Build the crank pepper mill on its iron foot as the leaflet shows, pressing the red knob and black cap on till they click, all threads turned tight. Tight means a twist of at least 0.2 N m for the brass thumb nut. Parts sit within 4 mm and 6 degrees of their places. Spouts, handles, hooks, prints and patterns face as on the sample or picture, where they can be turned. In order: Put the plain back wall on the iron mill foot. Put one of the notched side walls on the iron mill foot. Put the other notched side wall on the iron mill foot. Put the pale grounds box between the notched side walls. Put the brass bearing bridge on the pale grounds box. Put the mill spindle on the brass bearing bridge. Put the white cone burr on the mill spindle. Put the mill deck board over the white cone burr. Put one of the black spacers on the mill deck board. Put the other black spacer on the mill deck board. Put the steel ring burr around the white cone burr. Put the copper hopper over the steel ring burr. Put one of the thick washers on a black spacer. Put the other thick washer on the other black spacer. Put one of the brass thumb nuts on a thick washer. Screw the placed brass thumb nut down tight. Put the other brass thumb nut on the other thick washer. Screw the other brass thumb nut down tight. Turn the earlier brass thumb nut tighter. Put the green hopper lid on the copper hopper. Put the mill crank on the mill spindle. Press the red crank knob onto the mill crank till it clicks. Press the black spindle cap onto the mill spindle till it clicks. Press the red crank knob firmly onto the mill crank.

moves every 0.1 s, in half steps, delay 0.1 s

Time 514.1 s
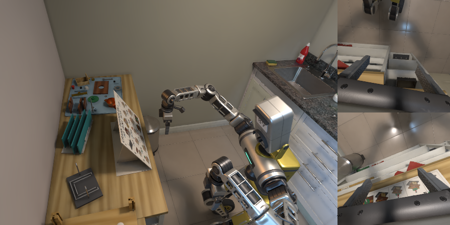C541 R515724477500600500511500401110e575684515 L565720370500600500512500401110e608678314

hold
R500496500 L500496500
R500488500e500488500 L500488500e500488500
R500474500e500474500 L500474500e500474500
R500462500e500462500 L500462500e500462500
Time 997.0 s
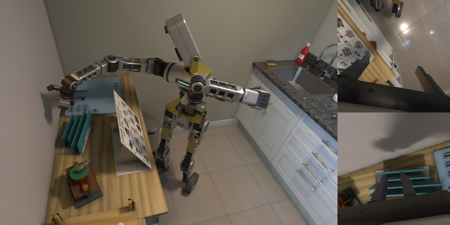C541 R369711477463593494483500598031e429662541 L542680443500600500585500448110e613638442

B500500493
B500500494
B500500494
B500500495
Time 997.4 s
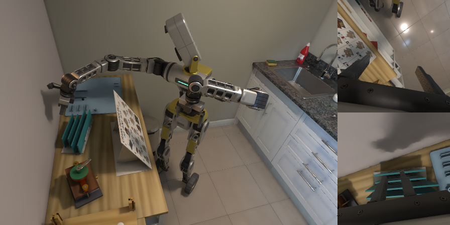C541 R368711481463593494485500599031e429662544 L540680444500600500584500446110e611638441

B500500495
B500500496
B500500496
B500500497
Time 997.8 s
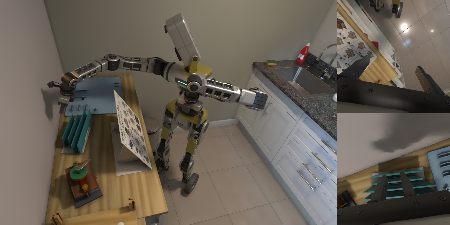C541 R367711484463593495486500599031e429662546 L538680444500600500583500445110e609638440

B500500497
hold
hold
B500500499
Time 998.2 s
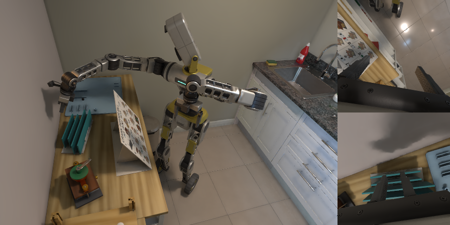C541 R366711485463593495487500599031e429662547 L538680444500600500583500444110e609638439

B500500495
B500500483
B500500473
R498502504 B500500473
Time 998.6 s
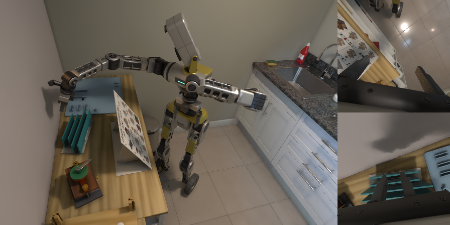C541 R365710489463593496489500599031e429662549 L536680444500600500582500443110e606638438

B500500485
R502498498
hold
hold
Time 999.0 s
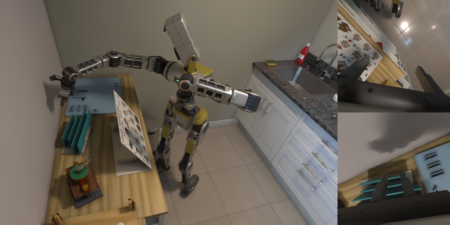C541 R363711499463593498494500600031e429663556 L530680446500600500579500438110e601638436

hold
hold
hold
R496504512500502502500
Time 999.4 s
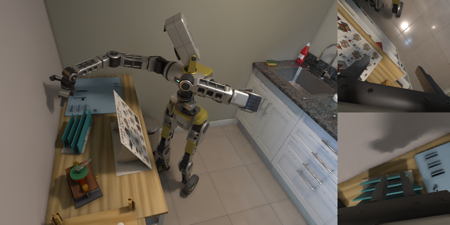C541 R363711499463593498494500600031e429662556 L531680445500600500579500439110e601638436

R491510528
R484516553500506506500
R479524573500508508500
R474530591498510510500
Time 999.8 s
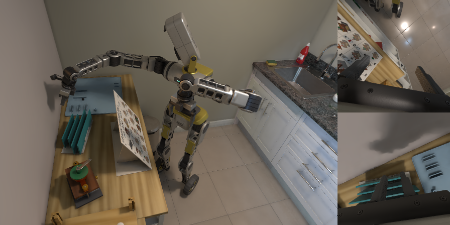C541 R361712504460592499496499600031e428663561 L531680445500600500579500439110e601638436

R470532599498510510503
R470532601500510512500
R472532601500510512503
R472532601500510512500
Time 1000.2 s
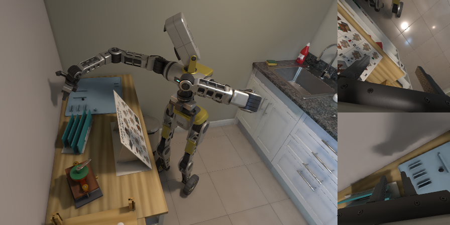C541 R355719525453588502503500600034e428667578 L531680445500600500579500439110e601638436

R470532601502510510500
R470534601502510510500
R470534601500510512500
R470532601500510512500
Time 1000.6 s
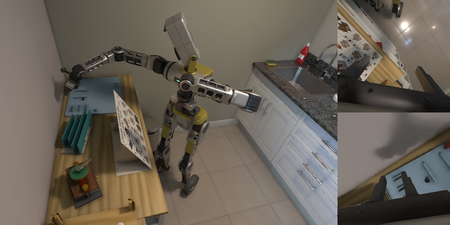C541 R349726546447584506511499599036e431671591 L531680445500600500579500439110e601638436

R472532601502512512503
R472530601502512512500
R470532601502510512500
R470532603502510510500
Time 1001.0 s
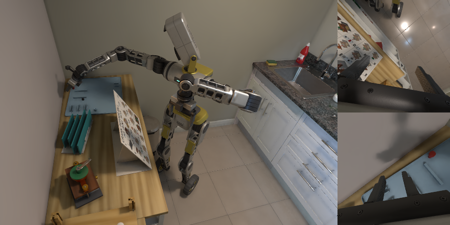C541 R343733568440579512519500598039e435674600 L531680445500600500579500439110e601638436

R472532601502510510500
R472530601502510512500
R472532601502510512500
R474538593502510510500
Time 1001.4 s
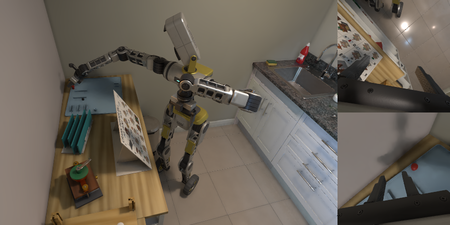C541 R336740590435574518526500597039e436676604 L531680445500600500579500439110e601638436

R477540577502508508500
R486532547502504506500
R497518516e491502486
R500508500
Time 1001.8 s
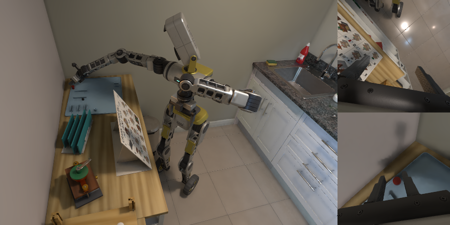C541 R332747606432570522531500595039e435679601 L531680445500600500579500439110e601638436

hold
hold
hold
R502512502
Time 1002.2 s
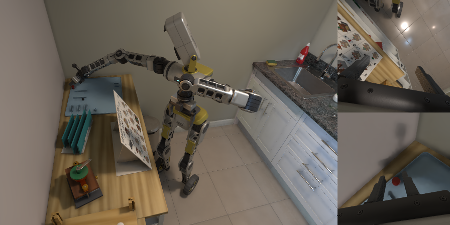C541 R332748606432569522531500595039e434679599 L531680445500600500579500439110e601638436

R502524502
R500532500
R500530498
R500524500
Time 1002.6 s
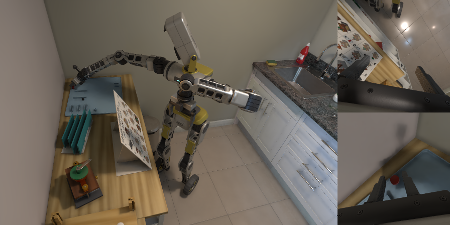C541 R332752606432569522531500595039e433681597 L531680445500600500579500439110e601638436

R500516500
hold
R500502500
hold
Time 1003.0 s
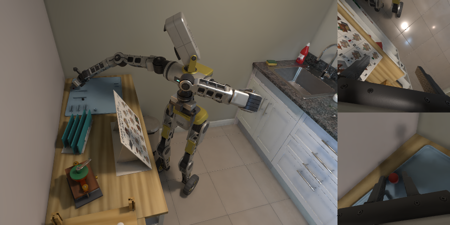C541 R332756606432569522531500595039e433683595 L531680445500600500579500439110e601638436

R502500500500502500461
hold
R500500500500500500500
hold
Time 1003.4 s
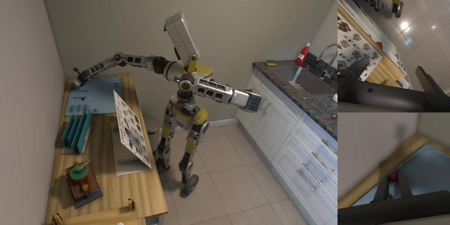C541 R332756606432569523532500595023e433683595 L531680445500600500579500439110e601638436

hold
hold
R500480500
R502462500500502500500
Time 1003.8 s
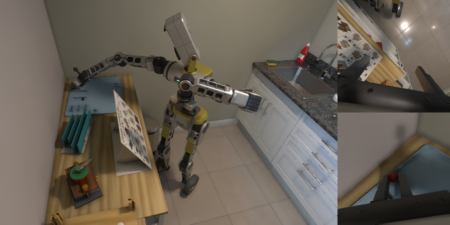C541 R332756606432569523532500595023e433683595 L531680445500600500579500439110e601638436

R516460497500510498500
R532470493500520498500
R542482488500530500500
R548494488500536502500
